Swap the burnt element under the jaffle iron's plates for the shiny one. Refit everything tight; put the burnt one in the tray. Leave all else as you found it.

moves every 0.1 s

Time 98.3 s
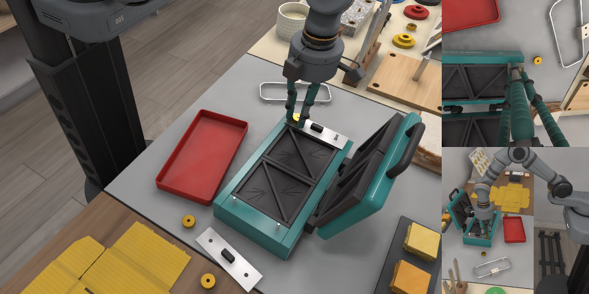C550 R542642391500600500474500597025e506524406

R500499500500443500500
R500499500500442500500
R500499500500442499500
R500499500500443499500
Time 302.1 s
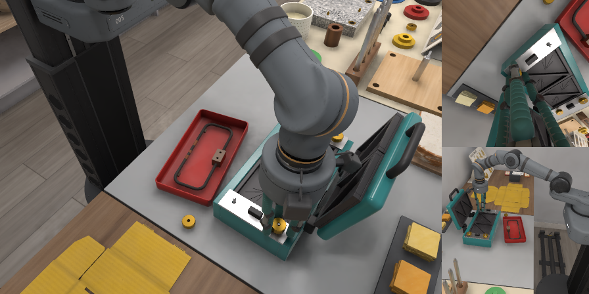C550 R522642322500600500413500550033e488547365

R500500500500445500500
R500500500500445500500
R500500500500445500500e495505497
R500500500500446500500
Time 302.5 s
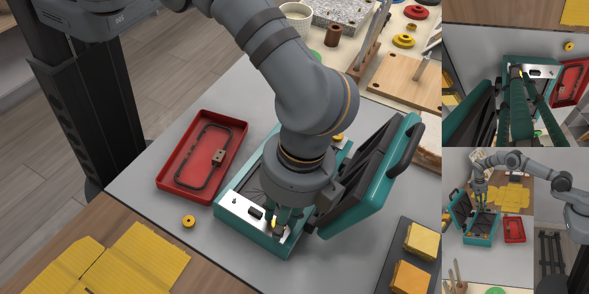C550 R523641323500600500405499470033e486548365

R499500500500446500500
R500500500500445499500
R501500500501445500500
R500500500500445500500
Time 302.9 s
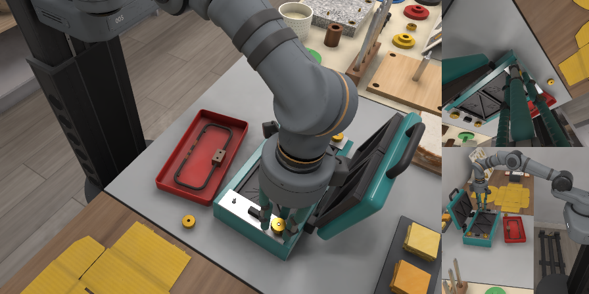C550 R522641322500600500457500410033e485549364

R500500500500445500500
R500499500500445500500
R500500500500445500500
R500500500500445500500
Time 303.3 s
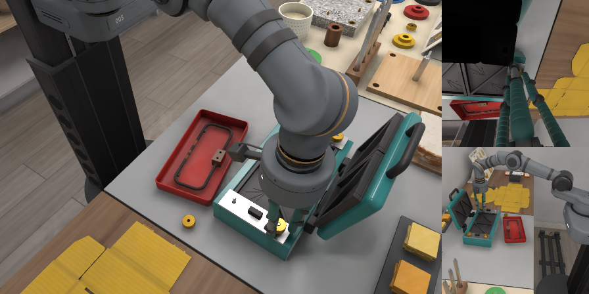C550 R522641322500600500538500407033e485549364

R500500500500449500486
R500500500500468500500
hold
hold
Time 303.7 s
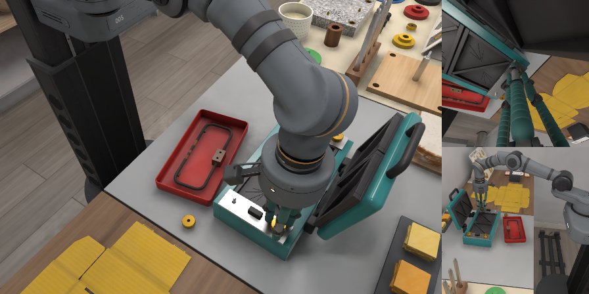C550 R522641322500600500570500429026e485550364

hold
hold
R501499500500500500490
hold
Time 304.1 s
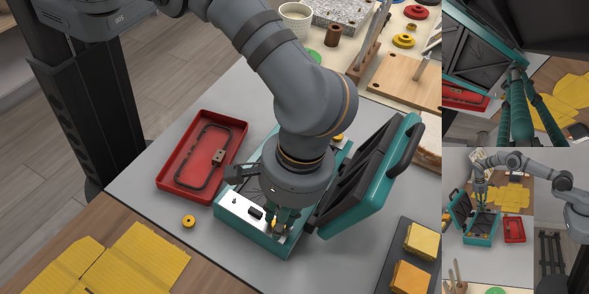C550 R522641322500600500570500429025e485550364

R501499500500504500500
R501499500500523500500
R501499500500543500500
R501499500500553500500e499500500
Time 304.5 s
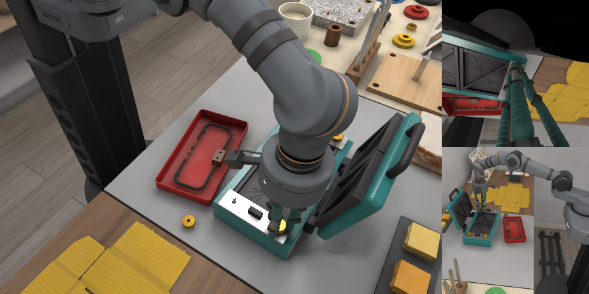C550 R522641323500600500534500406025e485549364

R501499500500556500500
R501499500500556500500
R501499500500555500500
R501499499500555500500
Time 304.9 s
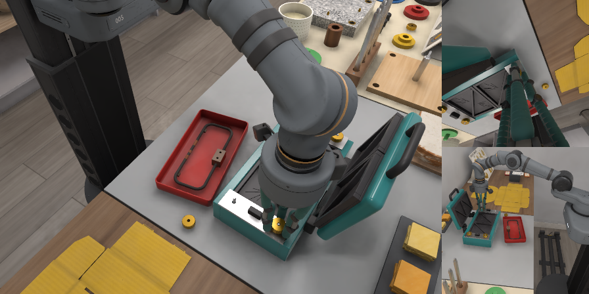C550 R522641323500600500454500411025e485549364

R501500499500556500500
R501499499500556500500
R501499499500555500500
R501499499500555500500e500501500
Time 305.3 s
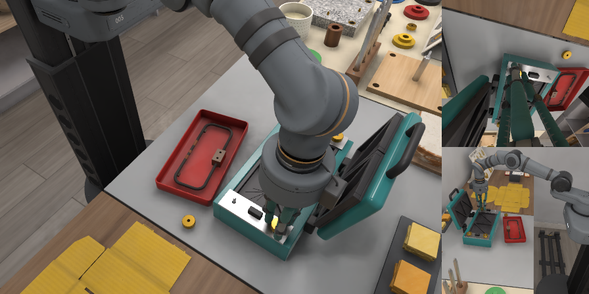C550 R522641323500600500404500474025e487548365

R501500499500556500500
R500500499500556500500
R500500499500555500500
R500500499500555500500
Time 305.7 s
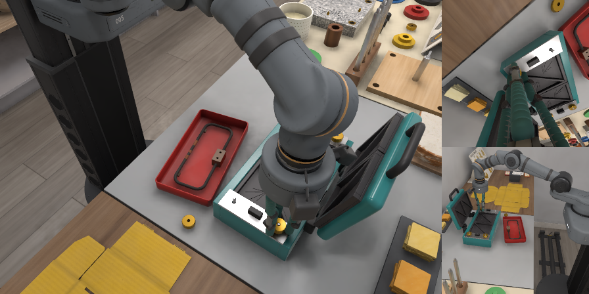C550 R522641323500600500416500554025e487548365

R500500499500555500500
R500500499500555500500
R500500499500555500500
R500500499500555500500
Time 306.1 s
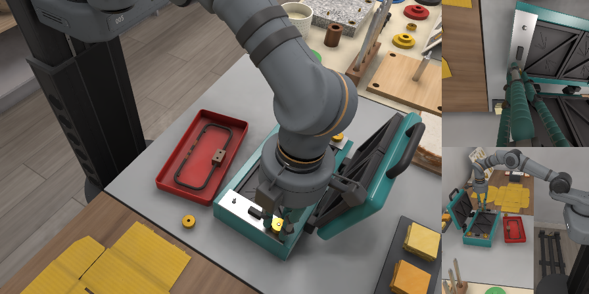C550 R522641323500600500482500598025e488547366

R500500499500555500500
R500500500500555500500
R500500500501555500500
R500500500501555500500e501502499
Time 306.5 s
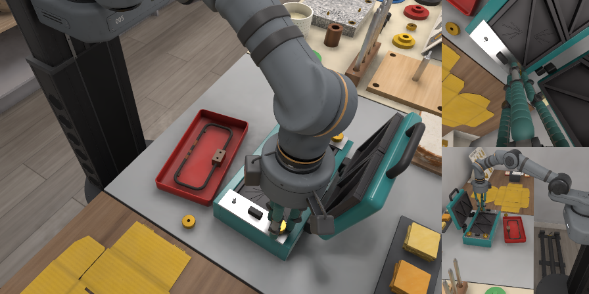C550 R522641322500600500561500580025e489547367

R500499500500551500500
R500499500500532500500
hold
R501499500500502500500
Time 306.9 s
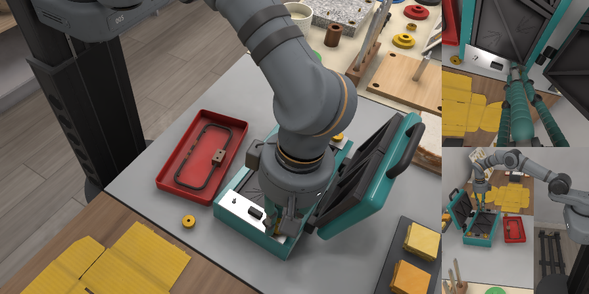C550 R522641322500600500586500551025e490546367

hold
hold
R501499500500499500510
R500499500500499500508
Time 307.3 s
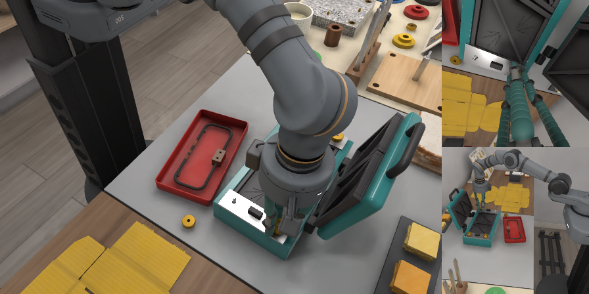C550 R523641322500600500586500551030e490546367

R500500500
hold
R500501500500496500500
R500500500500477500500
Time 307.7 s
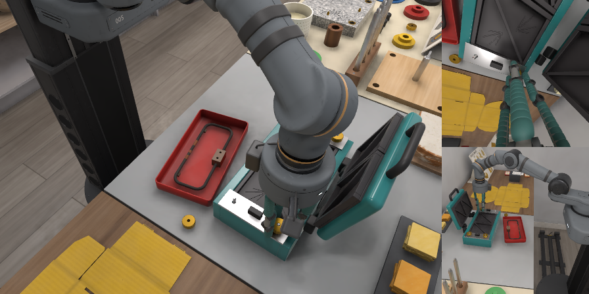C550 R522641322500600500583500556033e490547367

R500500501500457500500
R500500500500447500500
R499500500500445500500
R500500500500445500500
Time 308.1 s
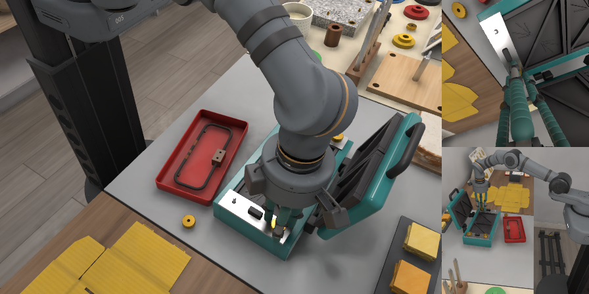C550 R522641322500600500519500598033e489547366

R500500500500445500500
R500500500500445500500
R500500500500446500500
R500500500500446500500
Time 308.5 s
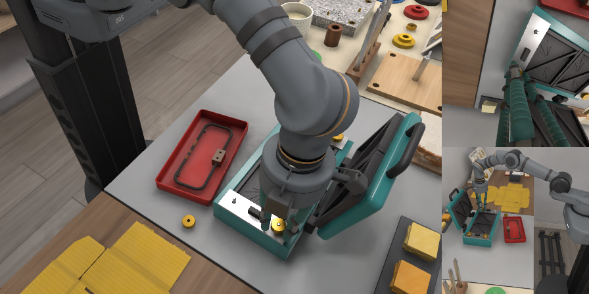C550 R522641322500600500441500581033e488547366

R500500500500445500500
R500500500500445500500
R500500500500445499500
R500500500500445499500
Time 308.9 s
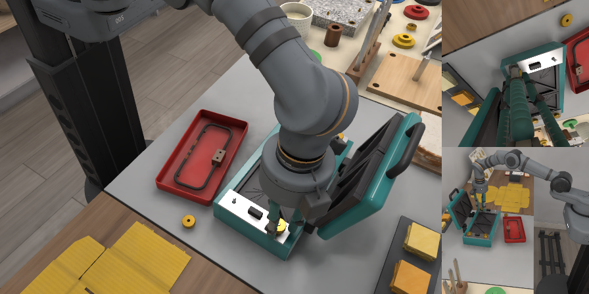C550 R522641322500600500401500511033e487547365

R499500500500445500500
R500500501500445500500e497505497
R500500500500445500500
R499500500500446500500
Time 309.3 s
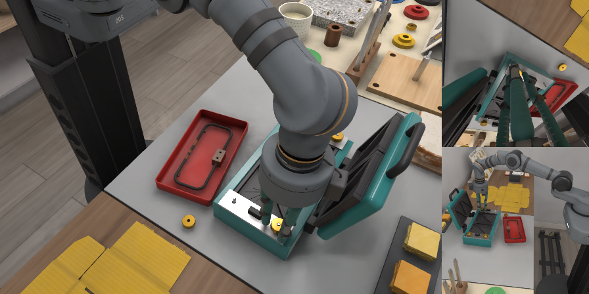C550 R522641322500600500425500434033e486548365

R500500500500446500500
R501500500500445500500
R500500500500445500500
R499500500500445500500
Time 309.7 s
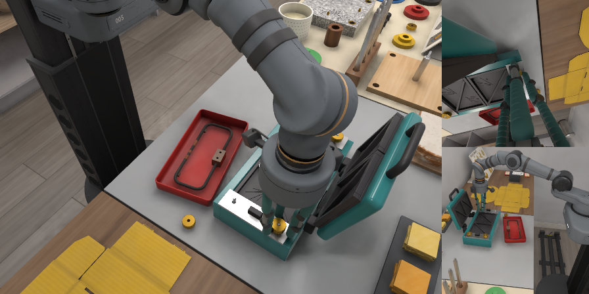C550 R522641322500600500497500400033e485549364

R500500500500445500500
R500500500500445500500
R500500500500449500486
R500500500500468500500
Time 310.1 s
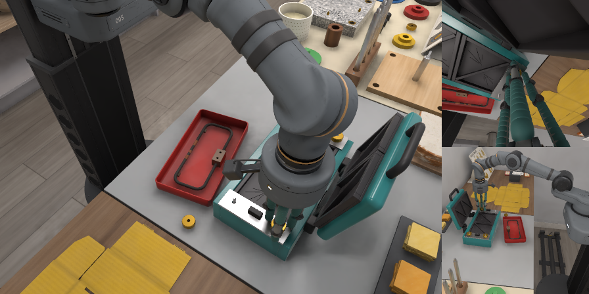C550 R522641322500600500567500426030e485550364

R500500500500488500500
hold
hold
hold
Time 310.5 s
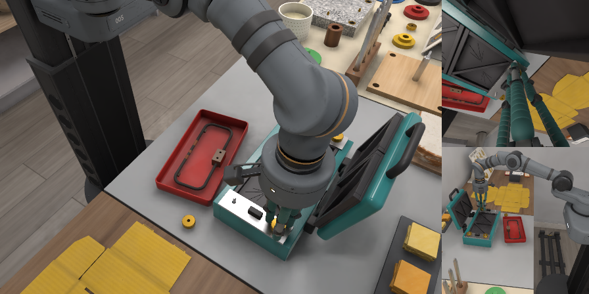C550 R522641322500600500570500429026e485550364

R500500500500501500490
hold
R500500500500504500500
R500500500500523500500
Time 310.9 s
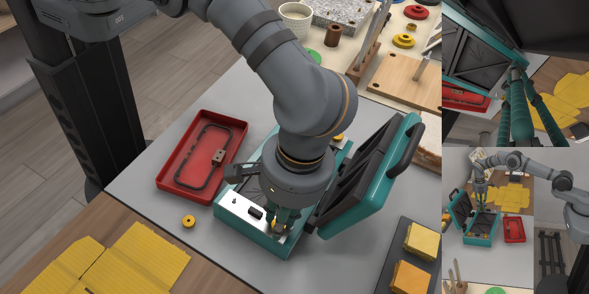C550 R522641322500600500565500424025e485550364

R500500500500543500500e499502499
R500500500500553500500
R500500500500555500500
R500500500500555500500
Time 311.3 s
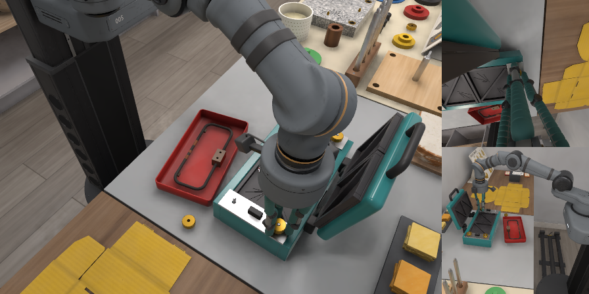C550 R522641322500600500492500400025e485549364

R500500500500555500500
R500500500501555500500
R500500500501555500500
R501500500500555500500
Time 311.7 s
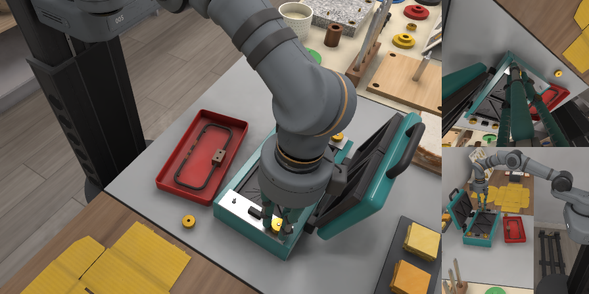C550 R522641322500600500422500438025e486548365

R501500500500555500500
R501500500501555500500
R501500500501555500500
R501500500500555500500e501500500
